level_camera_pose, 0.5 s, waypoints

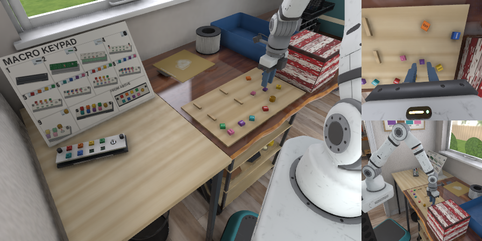R 321 525 744, 0 100 1, 76 -1 65, 26. Base. Camera 577, -3 70 72, 100 4 0
R580631436500600501576499565026 B500500500

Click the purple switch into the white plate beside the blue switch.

R580637436500600501575499566026
